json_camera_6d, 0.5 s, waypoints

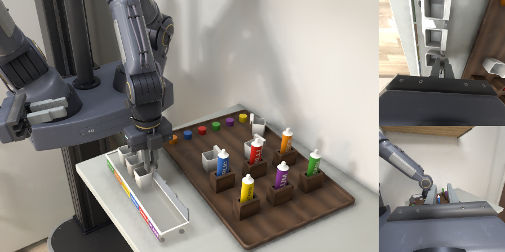R -264 -38 907, 97 -22 3, 15 54 -83, 26. L -99 99 1133, 1 83 56, 87 -28 40, 9. Base. Camera 782, -2 -83 -55
{"right": {"position": [-0.264, -0.038, 0.907], "rotation": [-0.167, -0.810, -0.562, 0.149, 0.543, -0.827], "gripper": 0.026}, "left": {"position": [-0.099, 0.099, 1.133], "rotation": [-0.491, -0.479, 0.727, 0.871, -0.281, 0.403], "gripper": 0.009}, "base": [0.000, 0.000, 0.000]}

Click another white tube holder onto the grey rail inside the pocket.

{"right": {"position": [-0.264, -0.039, 0.908], "rotation": [-0.166, -0.810, -0.562, 0.149, 0.543, -0.826], "gripper": 0.026}, "left": {"position": [-0.099, 0.109, 1.140], "rotation": [-0.491, -0.478, 0.728, 0.871, -0.282, 0.403], "gripper": 0.000}, "base": [0.000, 0.000, 0.000]}
